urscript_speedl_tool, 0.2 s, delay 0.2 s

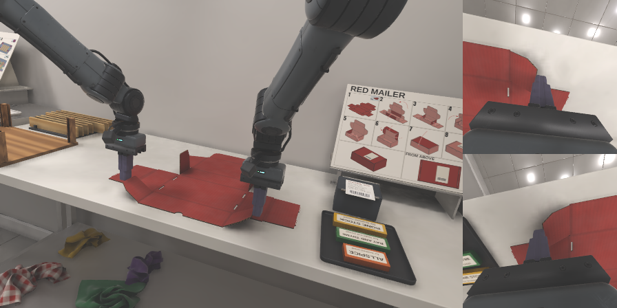R 104 348 663, 1 100 0, -94 1 33, 0. L -257 348 787, -1 100 1, -95 -1 33, 0. Base. Camera 398, 3 31 95, 99 -11 0

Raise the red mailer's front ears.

speedl(in_tool([0.001, 0.026, 0.074, 0.00, 0.00, 0.00]), a=5) # right
rq_move(255) # right
speedl(in_tool([0.000, -0.025, 0.069, 0.00, 0.00, 0.00]), a=5) # left
rq_move(255) # left
set_base([0.000, 0.000, 0.00])
